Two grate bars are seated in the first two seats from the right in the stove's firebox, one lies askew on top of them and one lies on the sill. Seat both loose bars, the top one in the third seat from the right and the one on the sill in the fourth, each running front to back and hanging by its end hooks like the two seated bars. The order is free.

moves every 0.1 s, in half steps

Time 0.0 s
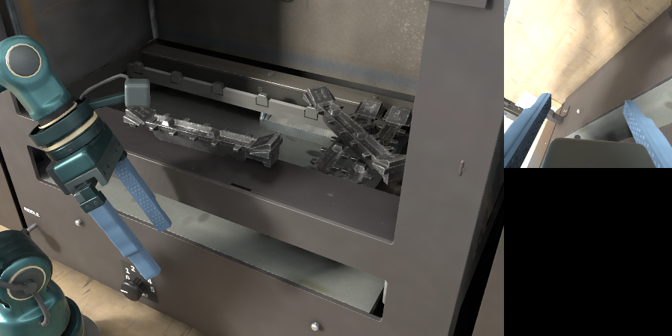C535 R468608370546588487500514599080

hold
R499492498506510499500
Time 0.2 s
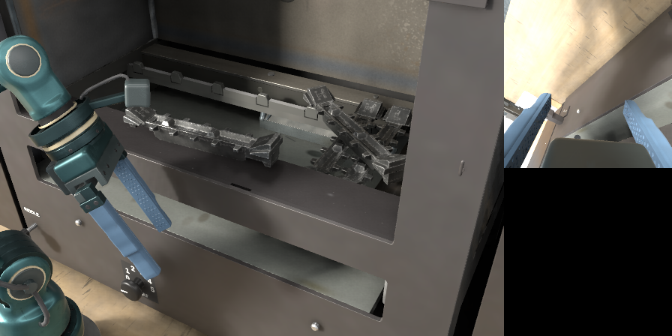C535 R468608370546588487500514599080

R501482497516526496500
R500468496529544491500
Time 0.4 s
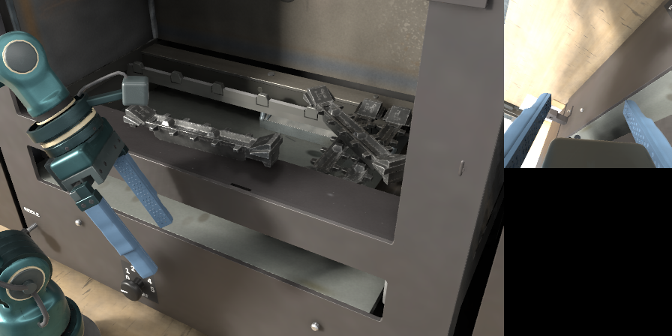C535 R468606369546588488509509599080

R500456496539560489500
R504446498547572487500
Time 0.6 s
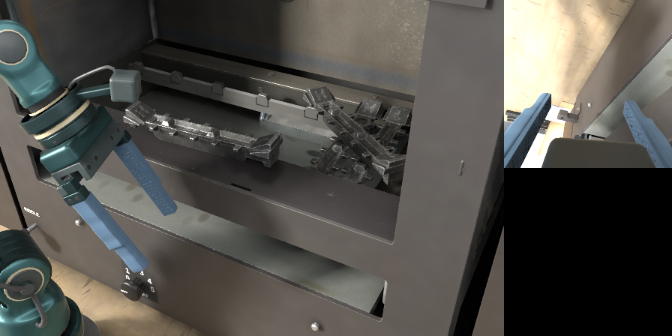C535 R468602369547588490528496596080

R507442501553580488500
R514440509557584488500
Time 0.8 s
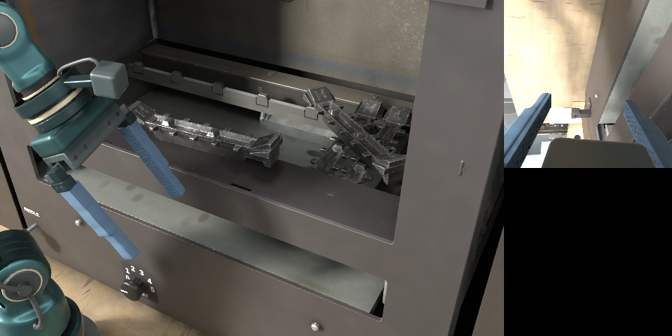C535 R469596369548587493550479584080

R519438515560584489500
R526438525561584491500
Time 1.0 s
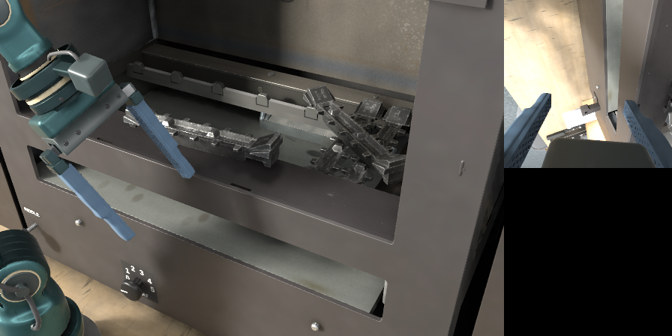C535 R471591371550587496568463563080

R532440531563584495460
R535446538563584496460
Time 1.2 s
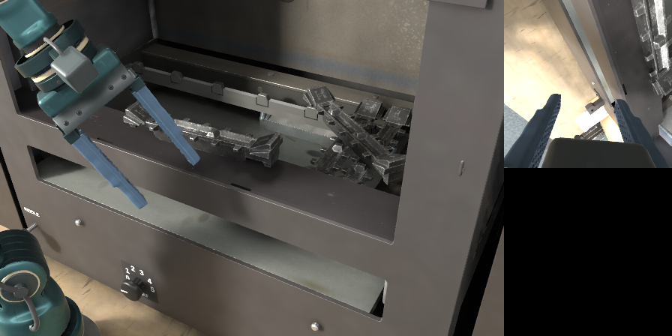C535 R474586373550586500581453536044

R540448542564584498475
R542452546563584499500
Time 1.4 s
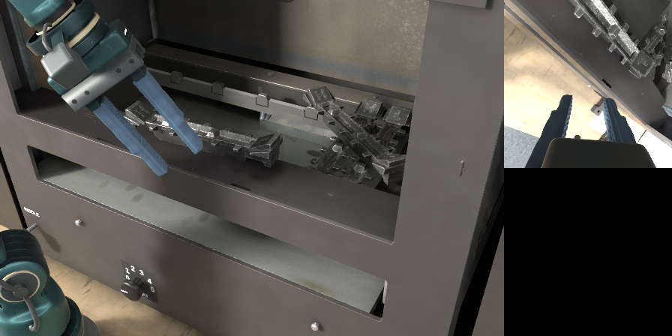C535 R477581377551586504586448504034

R546456550564584501500
R548464554564584503500
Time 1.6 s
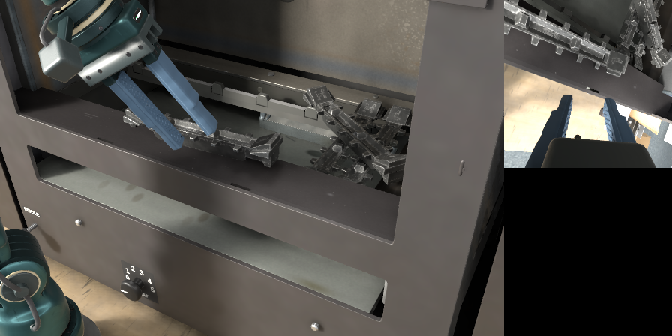C535 R481577382552585506583451473034

R552470556564584503500
R555478557565584504500
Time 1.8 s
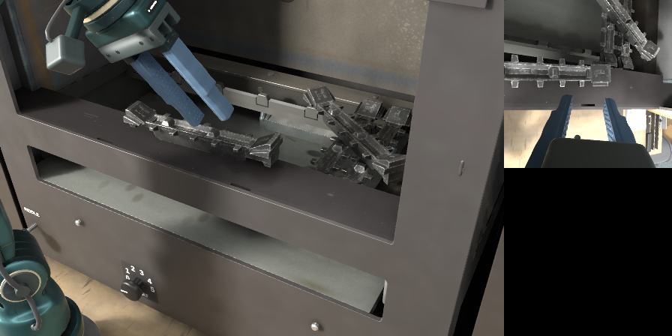C535 R486575387553584509572460444034

R556484561565586504500
R556490561565586504500
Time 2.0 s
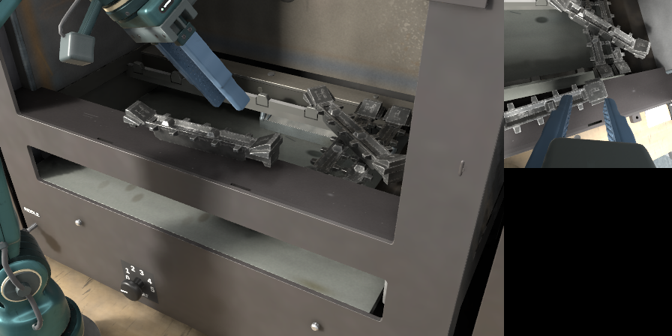C535 R491574392555583511555475420034

R556494561564584505500
R557500558565584507500
